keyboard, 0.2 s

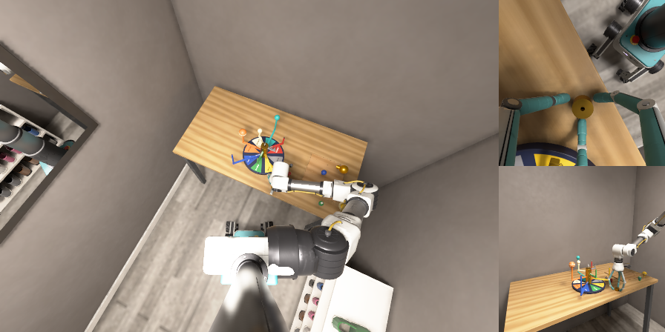R 146 1252 347, 0 100 0, -99 0 -11, 43, tips 0 -28 199, 24 14 199, -24 14 199. Base. Camera 2026, 0 93 36, 100 0 0

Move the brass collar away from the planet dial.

> x7 thumb 0 3 0 index -3 -1 0 middle 3 -2 0
